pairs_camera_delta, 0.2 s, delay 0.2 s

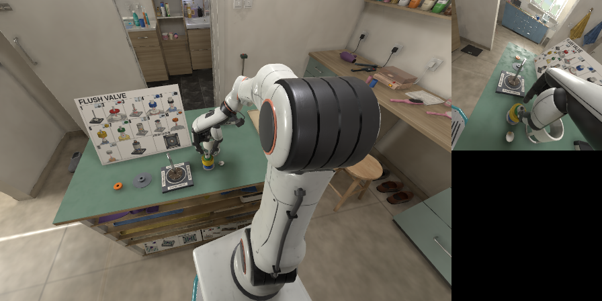R -82 1 724, -6 76 65, -100 -7 0, 13, tips 22 41 176, 22 87 179, 9 63 90, -14 60 80, -31 59 73. Camera 647, 0 -67 -75

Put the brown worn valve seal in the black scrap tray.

position x=-23 y=-24 z=-44 rotation rx=-3.6 ry=+1.5 rz=+1.7 grip=+33 thumb thumb_x=+0 thumb_y=-21 thumb_z=+0 index index_x=+0 index_y=+25 index_z=-1 middle middle_x=-1 middle_y=+0 middle_z=+11 ring ring_x=+0 ring_y=-2 ring_z=+10 little little_x=+0 little_y=-2 little_z=+9
